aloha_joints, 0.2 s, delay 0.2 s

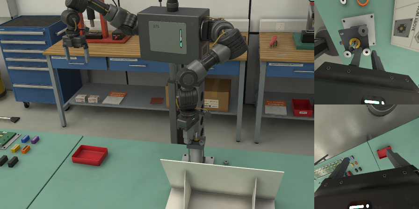R joints 145 43 -132 114 -75 34 151, 453 -358 428, 0 0 -100, 0 100 0, 110. L joints 102 28 -125 86 -61 12 -132, 579 284 171, 0 0 -100, 99 -17 0, 29. Torso joints 803. Camera 1760 750 1018, -79 -41 -47, -43 90 -6
[1.772, 0.497, -2.188, 1.506, -1.062, 0.208, -2.301, 0.26, 2.529, 0.757, -2.307, 1.991, -1.310, 0.589, 2.629, 1.00, 0.803]

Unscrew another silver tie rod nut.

[1.768, 0.499, -2.179, 1.504, -1.070, 0.205, -2.252, 0.00, 2.529, 0.757, -2.307, 1.991, -1.310, 0.589, 2.629, 1.00, 0.803]
